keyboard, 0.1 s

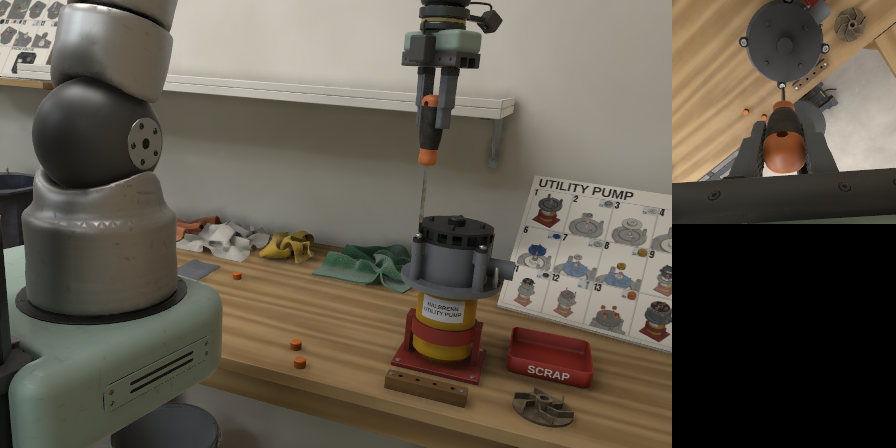R 145 51 840, 0 100 -1, 55 -1 -83, 31. Base. Camera 448, 2 25 97, 100 -7 0

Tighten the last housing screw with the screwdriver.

> q13 x9
